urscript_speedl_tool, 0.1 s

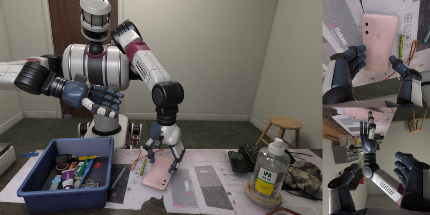R -129 218 567, 94 34 9, -10 0 100, 89, tips 0 -54 145, 23 52 147, 0 53 146, -23 52 147. L 33 395 551, 2 100 2, -94 1 35, 56, tips 0 41 145, 23 -32 146, 0 -32 147, -23 -34 146. Camera 431, 2 35 94, 100 -6 0

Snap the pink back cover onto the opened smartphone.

speedl(in_tool([0.000, 0.000, 0.000, 0.00, 0.00, 0.00]), a=5) # right
rq_move(75) # right
set_thumb([0.000, 0.000, 0.000]) # right
set_index([0.000, 0.000, 0.000]) # right
set_middle([0.000, 0.000, 0.000]) # right
set_ring([0.000, 0.000, 0.000]) # right
speedl(in_tool([0.014, 0.000, -0.003, 0.00, 0.00, 0.00]), a=5) # left
rq_move(152) # left
set_thumb([0.000, 0.025, 0.000]) # left
set_index([0.000, 0.029, -0.010]) # left
set_middle([0.000, 0.026, 0.000]) # left
set_ring([0.000, 0.033, -0.010]) # left
